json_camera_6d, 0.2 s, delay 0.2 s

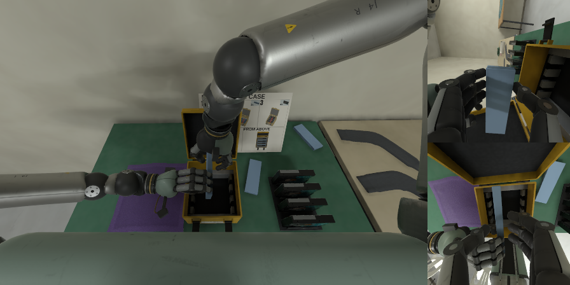R -10 54 479, -12 56 82, 99 6 10, 31, tips 0 -24 144, 23 24 146, 0 24 146, -23 24 146. L -25 135 485, 99 6 9, -11 57 81, 45, tips 0 33 145, 23 -30 147, 0 -30 147, -23 -29 147. Base. Head 0 55. Camera 1504, 0 -57 -82
{"right": {"position": [-0.010, 0.054, 0.479], "rotation": [-0.004, -0.826, 0.564, 0.993, 0.063, 0.099], "gripper": 0.031, "thumb": [0.000, -0.024, 0.144], "index": [0.023, 0.024, 0.146], "middle": [0.000, 0.024, 0.146], "ring": [-0.023, 0.024, 0.146]}, "left": {"position": [-0.025, 0.135, 0.485], "rotation": [0.002, 0.820, -0.572, -0.115, 0.568, 0.815], "gripper": 0.045, "thumb": [0.000, 0.033, 0.145], "index": [0.023, -0.030, 0.147], "middle": [0.000, -0.030, 0.147], "ring": [-0.023, -0.029, 0.147]}, "base": [0.000, 0.000, 0.000], "head": [0.001, 0.960]}

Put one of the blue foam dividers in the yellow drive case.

{"right": {"position": [-0.011, 0.068, 0.494], "rotation": [-0.004, -0.825, 0.565, 0.992, 0.069, 0.109], "gripper": 0.022, "thumb": [0.000, -0.019, 0.144], "index": [0.023, 0.018, 0.147], "middle": [0.000, 0.018, 0.146], "ring": [-0.023, 0.018, 0.146]}, "left": {"position": [-0.025, 0.135, 0.485], "rotation": [0.001, 0.820, -0.572, -0.115, 0.568, 0.815], "gripper": 0.030, "thumb": [0.000, 0.030, 0.145], "index": [0.023, -0.028, 0.147], "middle": [0.000, -0.027, 0.146], "ring": [-0.023, -0.028, 0.147]}, "base": [0.000, 0.000, 0.000], "head": [0.000, 0.960]}
